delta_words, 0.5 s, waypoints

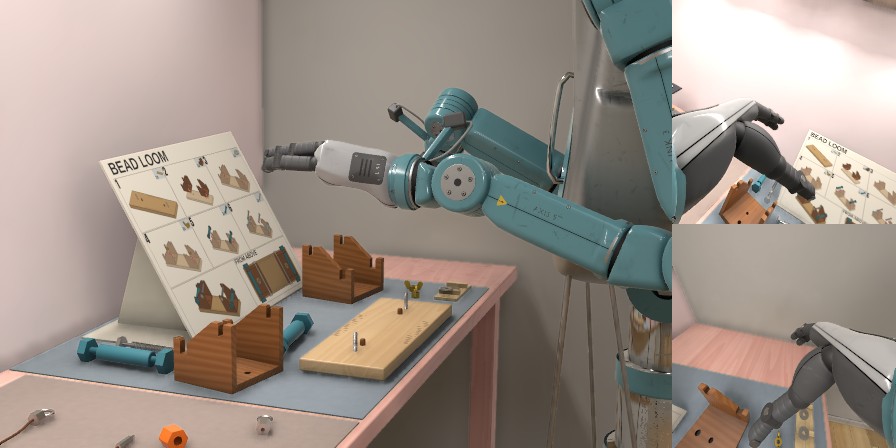R 134 314 1835, -45 85 28, 52 0 85, 96, tips 15 -28 113, 21 124 112, 4 125 113. L -26 192 1342, -44 23 86, 88 29 37, 96, tips 15 12 123, 21 -106 124, 4 -106 125. Base. Camera 471, 0 19 98, 100 0 0

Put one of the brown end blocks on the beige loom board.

R left 96 up 6 near 39 tipaway 0t501502501i500495504m500495504 L right 0 B500500500
